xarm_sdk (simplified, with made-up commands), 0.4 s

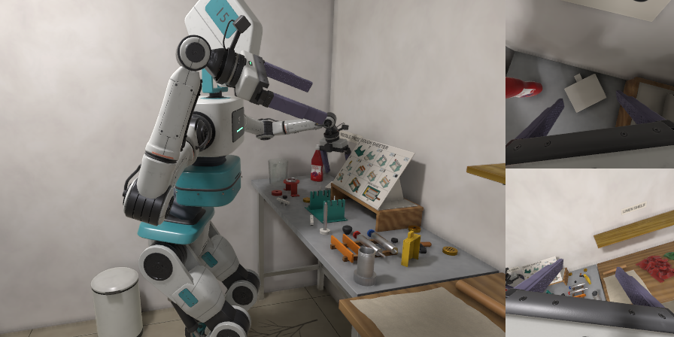R 383 -412 486, 86 37 -35, 22 -89 -41, 128. L 521 518 95, 23 18 -96, 72 -69 4, 128. Base. Camera 381 -1203 536, -15 96 -24, 99 15 -1
right.set_servo_cartesian([382.9, -412.3, 486.3, -130.6, -57.3, -30.8])
right.set_gripper_position(850)
left.set_servo_cartesian([521.1, 518.2, 94.5, 177.7, -16.8, 46.9])
left.set_gripper_position(850)
base.move(0.0, 0.0, 0.0)

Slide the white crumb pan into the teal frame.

left.set_servo_cartesian([518.4, 521.8, 79.5, 179.7, -17.3, 64.4])
